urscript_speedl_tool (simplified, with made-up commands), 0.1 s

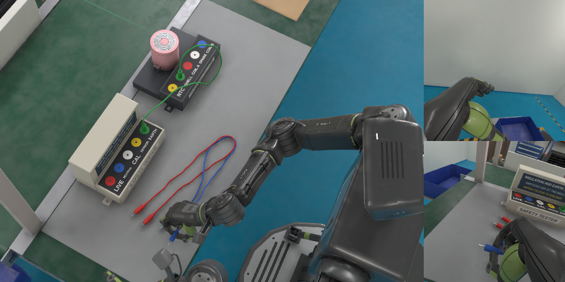R -48 1512 429, -21 93 -32, -83 0 55, 0, tips 18 35 106, 19 57 108, 7 44 65, -10 41 58, -21 40 53. L -179 1082 177, -80 51 32, 41 8 91, 96, tips 15 12 123, 21 -106 124, 4 -106 125, -13 -107 122, -28 -104 102. Base. Camera 1546, 3 90 43, 100 -3 0

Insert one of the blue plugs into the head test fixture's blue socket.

right: speedl(in_tool([-0.006, -0.003, -0.004, 0.00, 0.00, 0.00]), a=5)
right: rq_move(254)
right: set_thumb([0.000, 0.000, 0.000])
right: set_index([0.000, 0.000, 0.000])
right: set_middle([0.000, 0.010, 0.001])
right: set_ring([0.000, 0.000, 0.000])
right: set_little([0.000, 0.000, 0.000])
left: speedl(in_tool([0.000, 0.000, 0.000, 0.00, 0.00, 0.00]), a=5)
left: rq_move(0)
left: set_thumb([0.000, 0.000, 0.000])
left: set_index([0.000, 0.000, 0.000])
left: set_middle([0.000, 0.000, 0.000])
left: set_ring([0.000, 0.000, 0.000])
left: set_little([0.000, 0.000, 0.000])
set_base([0.000, 0.000, 0.00])
